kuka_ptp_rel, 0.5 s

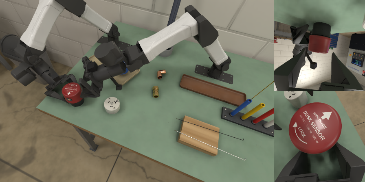R joints -17 43 85 60 51 80, 481 -282 18, 8 63 -77, 99 -16 -3, 75. L joints 49 46 71 -3 80 -6, 467 -216 89, 45 -80 -41, 88 48 2, 75. Camera 723 93 585, -55 -18 -82, -38 93 5

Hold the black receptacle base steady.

R: PTP_REL {A1 0.84, A2 -0.34, A3 0.90, A4 -2.96, A5 -0.50, A6 2.12}
R: GRIP(61.4)
L: PTP_REL {A1 0.06, A2 1.41, A3 -2.25, A4 0.02, A5 0.00, A6 0.32}
